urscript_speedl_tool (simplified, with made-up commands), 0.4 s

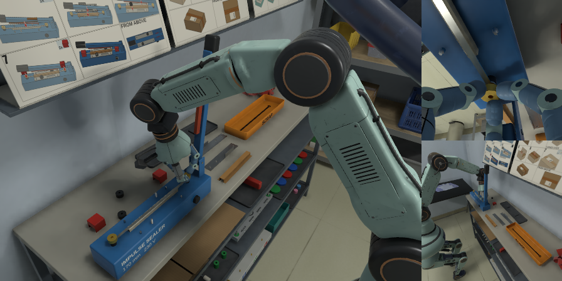R -60 557 652, 25 95 16, -6 -15 99, 12, tips 0 -15 145, 11 7 145, -10 9 144. Base. Camera 1489, 1 57 82, 100 -1 0

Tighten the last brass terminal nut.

speedl(in_tool([0.001, 0.004, 0.000, 0.45, -0.26, 1.71]), a=5)
rq_move(255)
set_thumb([0.000, 0.000, 0.000])
set_index([0.001, -0.003, 0.000])
set_middle([-0.006, -0.003, 0.004])
set_base([0.000, 0.000, 0.000])
